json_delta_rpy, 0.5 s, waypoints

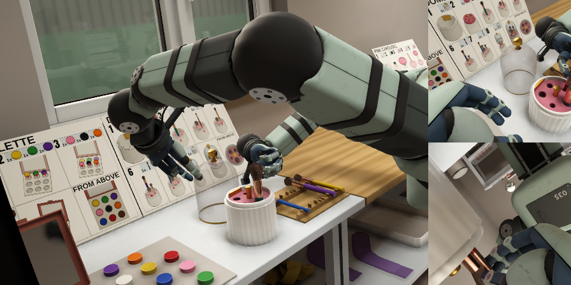R 431 26 142, -1 100 5, -100 -1 2, 4, tips 13 30 104, 20 46 106, 6 47 105, -8 36 47. L 490 201 203, -48 -35 -80, -78 59 21, 22, tips 13 -22 105, 20 -57 105, 5 -57 105, -9 -34 56. Base. Camera 91 809 469, 48 -83 -28, -88 -46 -12

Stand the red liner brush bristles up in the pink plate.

{"right": {"position": {"x": 0.0, "y": -0.3, "z": -5.5}, "rotation": {"roll": 0.2, "pitch": 0.0, "yaw": 0.0}, "grip": 0.03, "thumb": {"thumb_x": -0.5, "thumb_y": -1.1, "thumb_z": 0.0}, "index": {"index_x": 0.0, "index_y": 1.0, "index_z": 0.0}, "middle": {"middle_x": 0.0, "middle_y": 1.0, "middle_z": 0.0}, "ring": {"ring_x": 0.0, "ring_y": 0.0, "ring_z": -0.1}}, "left": {"position": {"x": 0.3, "y": 0.3, "z": -0.3}, "thumb": {"thumb_x": 0.2, "thumb_y": 0.0, "thumb_z": 0.0}, "index": {"index_x": 0.0, "index_y": 0.1, "index_z": -0.4}, "middle": {"middle_x": 0.0, "middle_y": 0.7, "middle_z": 0.4}, "ring": {"ring_x": 0.8, "ring_y": 0.0, "ring_z": -0.4}}}
